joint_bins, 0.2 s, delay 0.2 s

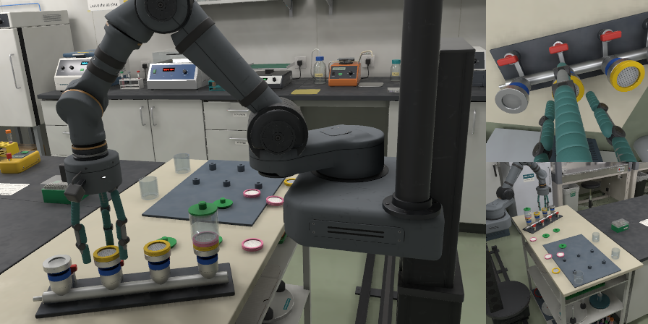R joints -41 24 31 111 -11 44 40, 513 209 117, 0 0 -100, -56 -83 0, 66. Torso joints 771. Base. Camera -51 910 564, 33 -89 -31, -94 -33 -6

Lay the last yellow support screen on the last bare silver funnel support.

135 132 114 141 128 129 116 132 128 128 128 128
